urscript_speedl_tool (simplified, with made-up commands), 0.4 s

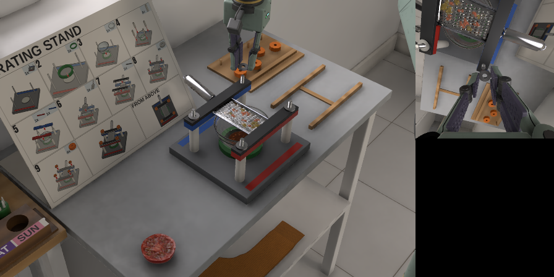R 81 717 1012, 0 100 1, -92 0 39, 21. Base. Camera 882, 0 68 73, 100 0 0

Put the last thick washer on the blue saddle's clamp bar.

speedl(in_tool([0.017, -0.006, 0.015, 0.00, 0.00, 0.00]), a=5)
rq_move(217)
set_base([0.000, 0.000, 0.000])
